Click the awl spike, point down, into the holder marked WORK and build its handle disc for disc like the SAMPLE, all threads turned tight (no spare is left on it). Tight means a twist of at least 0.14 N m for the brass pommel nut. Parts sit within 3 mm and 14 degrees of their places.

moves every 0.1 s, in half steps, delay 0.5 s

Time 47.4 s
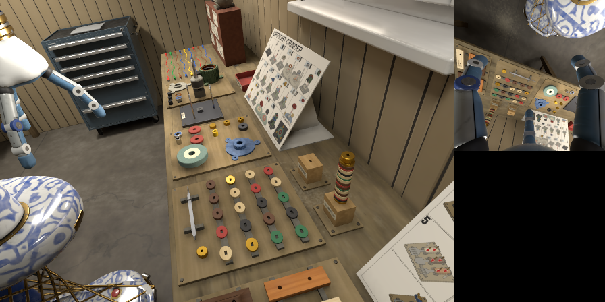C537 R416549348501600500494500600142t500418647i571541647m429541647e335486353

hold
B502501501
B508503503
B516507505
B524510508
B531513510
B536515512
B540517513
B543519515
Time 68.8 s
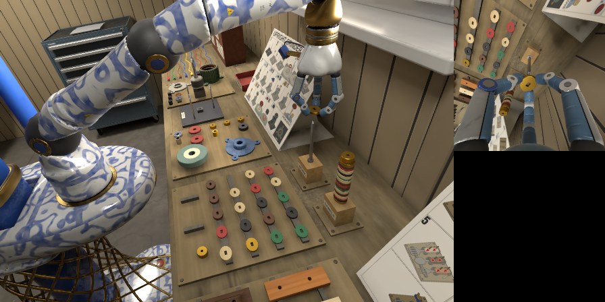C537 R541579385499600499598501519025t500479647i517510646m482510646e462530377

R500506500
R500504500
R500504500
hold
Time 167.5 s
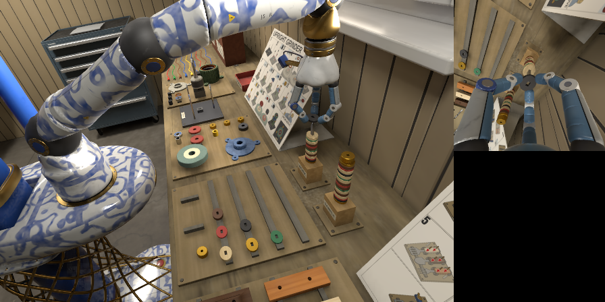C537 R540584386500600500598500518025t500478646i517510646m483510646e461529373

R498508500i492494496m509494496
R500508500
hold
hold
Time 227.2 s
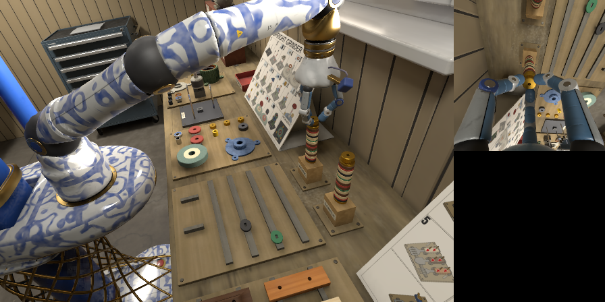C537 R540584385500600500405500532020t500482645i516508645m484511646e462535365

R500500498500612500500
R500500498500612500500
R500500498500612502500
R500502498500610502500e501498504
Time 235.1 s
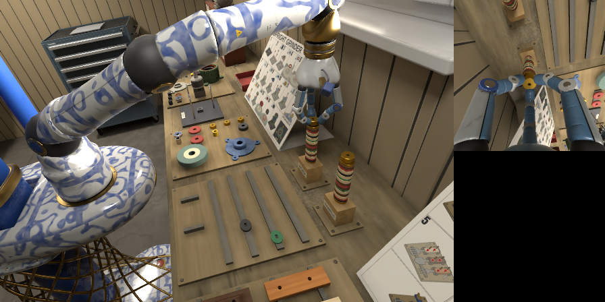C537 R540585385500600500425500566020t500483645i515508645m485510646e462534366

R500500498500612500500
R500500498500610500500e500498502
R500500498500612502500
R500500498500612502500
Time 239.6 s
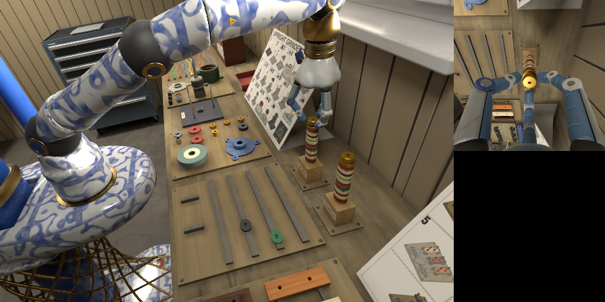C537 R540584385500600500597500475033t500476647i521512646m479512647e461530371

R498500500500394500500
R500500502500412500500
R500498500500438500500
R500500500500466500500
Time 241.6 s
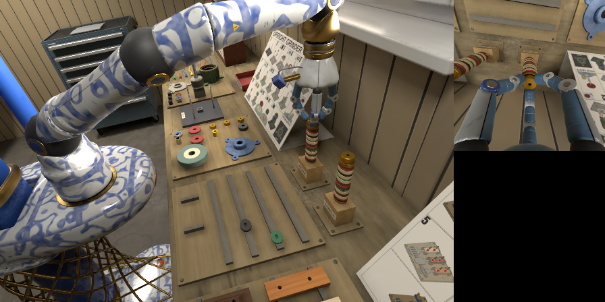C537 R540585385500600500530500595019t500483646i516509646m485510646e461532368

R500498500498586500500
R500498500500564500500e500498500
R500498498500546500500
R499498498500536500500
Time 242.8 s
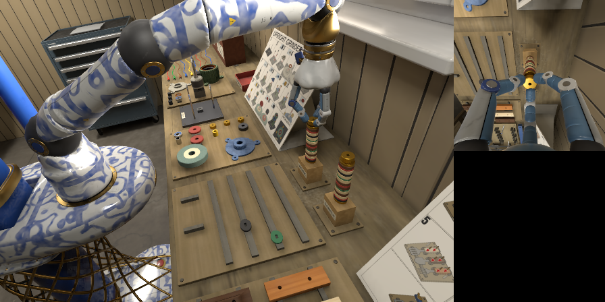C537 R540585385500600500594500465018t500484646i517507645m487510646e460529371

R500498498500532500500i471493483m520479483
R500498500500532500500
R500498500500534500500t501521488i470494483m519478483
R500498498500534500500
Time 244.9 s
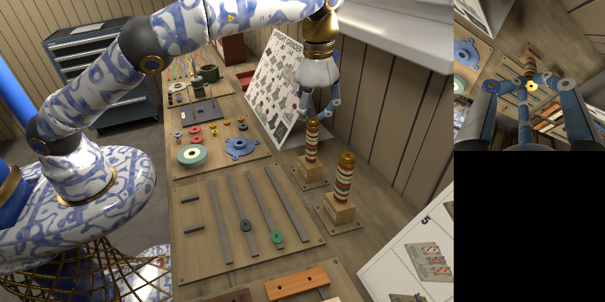C537 R540585387500600501530500405011t500489643i514507645m489490638e460528373

Rt500504497i488498494m509506498
Rt500503498i490498495m507504499
Rt500499500i494500497m503506501
Rt500491502i503505501m495511504
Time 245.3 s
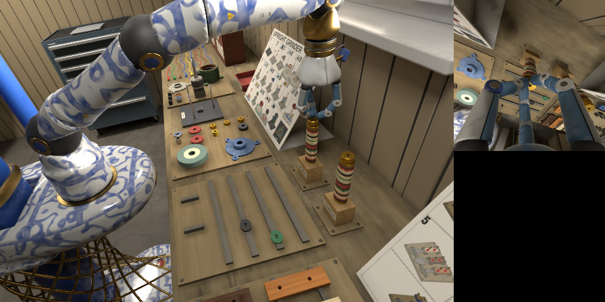C537 R541584386501600501509501400006t500492642i512503643m490494640e460528374

Rt500485504i509509503m488515506
Rt500485504i510509503m487515506
Rt500486504i509510503m485513506
Ri503505502m485514507
Rt500499501i500502501m484516508
Rt500502500m483517508
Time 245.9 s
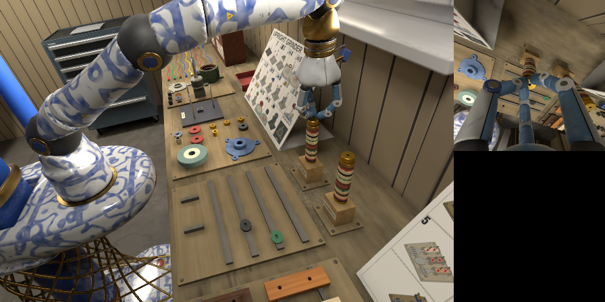C537 R541584386501600501508501400008t500489643i514502643m489496640e460528373

Rm497504501
Rm504496498
Rm507493498
hold
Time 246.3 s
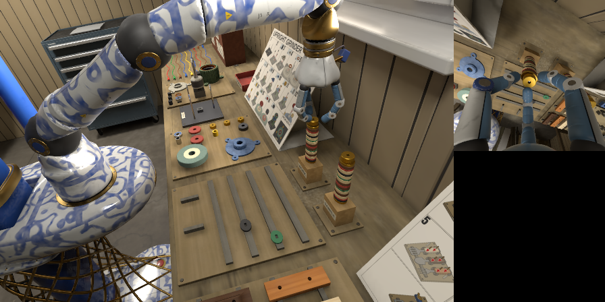C537 R540584385500600501508501400030t500473647i523513647m486505641e460527373

hold
hold
R500502500t500504500i497498500m503498500
R501504502t500506500i495497500m505497500
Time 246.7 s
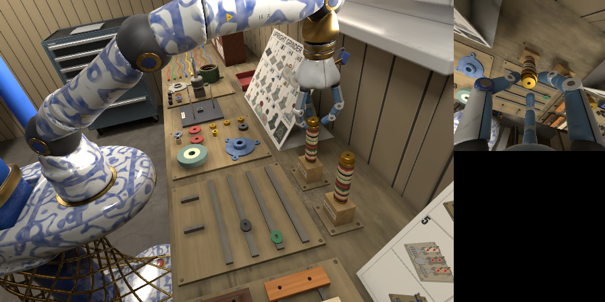C537 R540585385500600500509500400039t500475647i522513647m473517648e460528373

Rt500506500
R500500500t500506500i495497500m505497500
Rt500502499i498499499m502499499
R500500500500502500500t500508496i490494495m509495495
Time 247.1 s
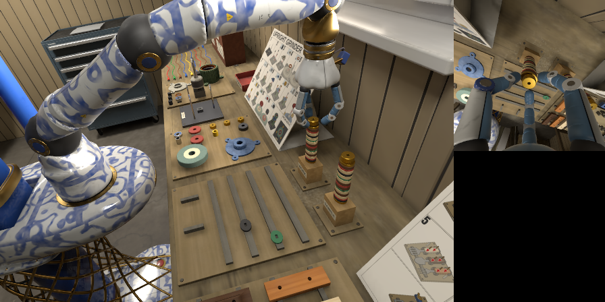C537 R540585385500600500509500400034t500475647i522513647m478513647e460528373

R500500500500512500500t500516492i481489489m519489489
R500498500500522500500t500522488i474485482m526485482
R500498500500526500500
R500498500500528500500t500521488i474486482
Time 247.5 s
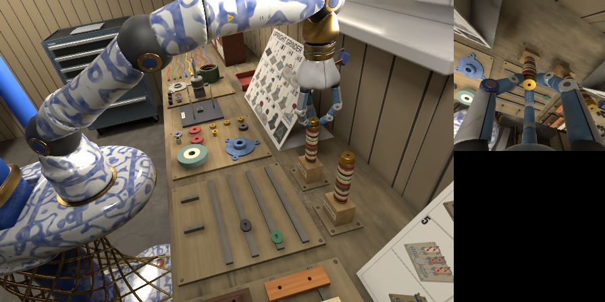C537 R540585385500600500509500400023t500481647i517510647m483510647e460528373

R500496498500526500500m524484483
R500496498498522500500
R500498498498514500500
Ri472490483m521481484
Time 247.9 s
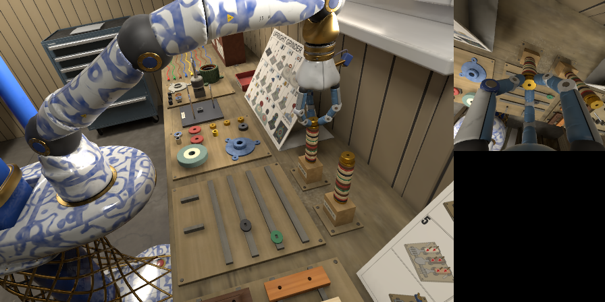C537 R540586385500600500498500400018t500483646i515508646m485509646e460528374

hold
hold
R500496498500512500500
R500496498500524500500i471491483m520480484
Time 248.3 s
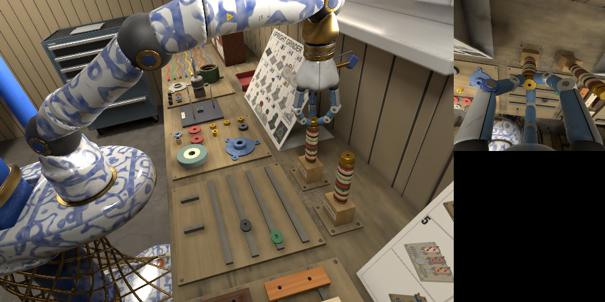C537 R540586385500600500480500402018t500483646i516506646m487511645e460527374

R500498498500528500500
R500498498500526500500i470493482m519478483
R500496498500516500500
R498498500500506500500i472495484m519475483
hold
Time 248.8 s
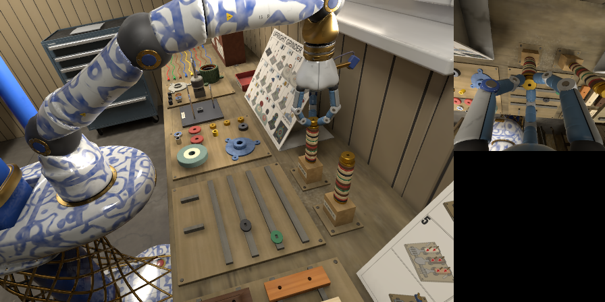C537 R540586385500600500476500403018t500483646i516506646m487511645e460527375

Ri472497484m519474482
R498496500500502500500
R498496500500514500500i472498484m519473482
R496498501500526500500
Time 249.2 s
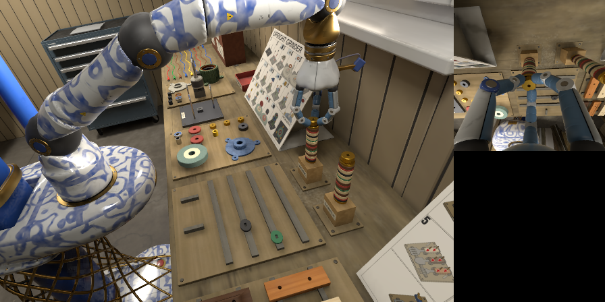C537 R541586385500600500460500408017t500483646i515504645m487513646e460527375

R496498501500532500500t501521488i472499484m518472481
R496498501500532500500
R498498501500520502500t501521488i471502485m517470481
R496496501500508502500t501521488i471503485m516468481
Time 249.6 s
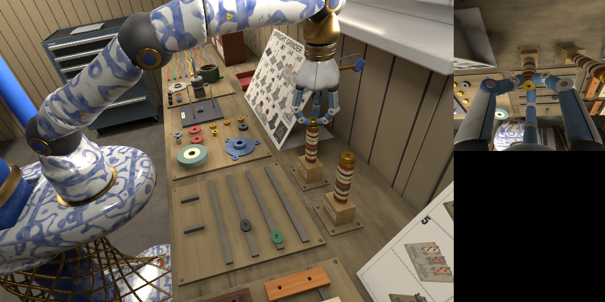C537 R541585385500600500458500409017t500483646i514504645m487512646e460527375

hold
R496498501t501521489i471504486m515467481
Rt501516492i477501489m514475486
R496496501t500506498i493500498m506493497
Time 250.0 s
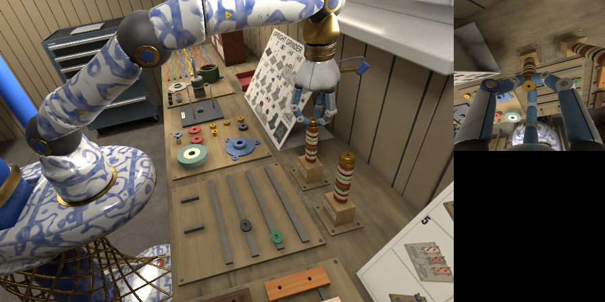C537 R541585385500600500440501420017t500483646i515503645m488514645e459527376

Rt500499500i501500500m499500500
R498494501i501501500m498500500
R498492500t500498499i500502499m497500500
R498480500t500498499i500502499m497500500
R494462499t500495500i504505500m494502500
R476446496t500489501i510510501m488503501
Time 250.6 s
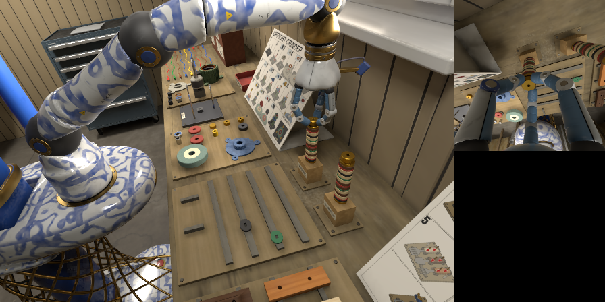C537 R540585385500600500439500421019t500482646i516502645m488515646e460527376

R457438492t500486501i513512502m485504501e458442480
R431442488i510510501m488502501e431418469
R412456483500500500500t500493500e412408471
R407466484
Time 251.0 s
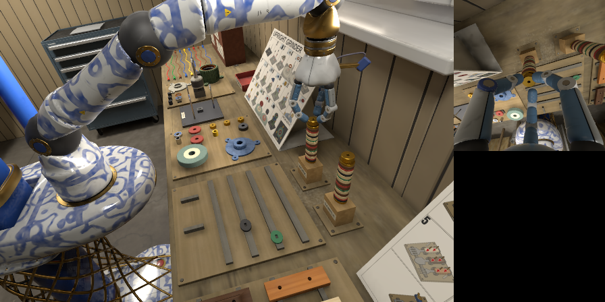C537 R540582385500600500438500421024t500480646i518504645m485515646e460527376

R413470486m498500500
R435478489i501501500
R457484492
R481492495
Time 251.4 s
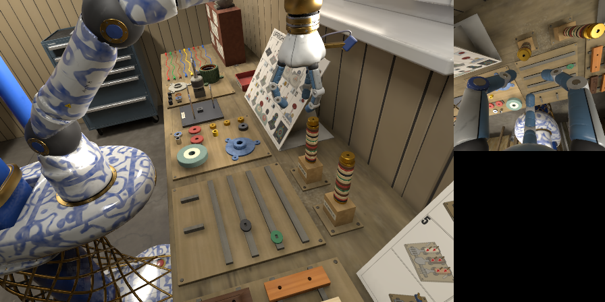C537 R529570383500600500438500421052t500466647i529516647m471518647e451515373

hold
hold
hold
hold
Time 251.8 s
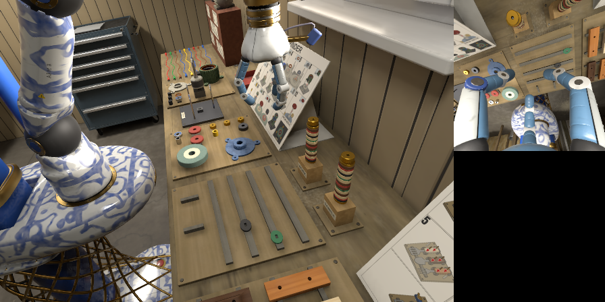C537 R512565380501600500438501421056t500464647i531517647m469518647e432500371

hold
hold
hold
hold
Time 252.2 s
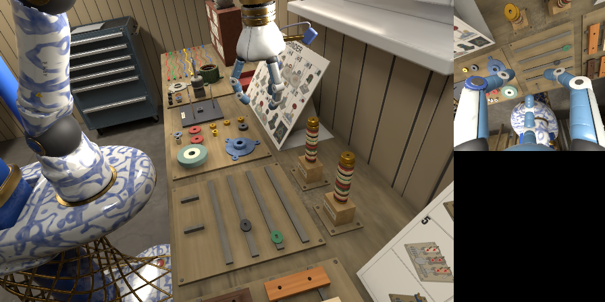C537 R511564380500600500438500421056t500464647i531518647m469518647e430498371

hold
hold
hold
hold
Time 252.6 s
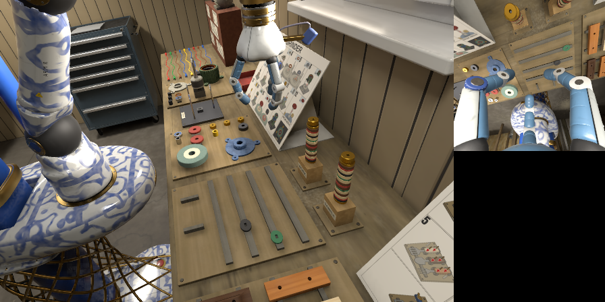C537 R511564380500600500438500421056t500464647i531518647m469518647e430499371

hold
hold
hold
hold
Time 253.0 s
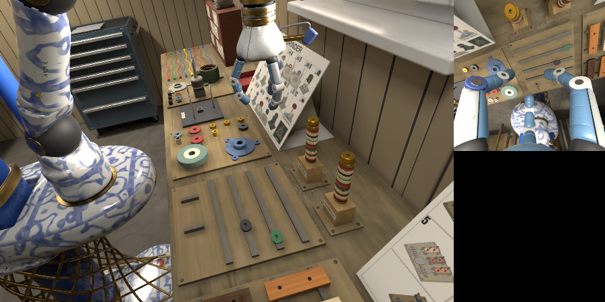C537 R511564380500600500438500421056t500464647i531518647m469518647e430499371

done
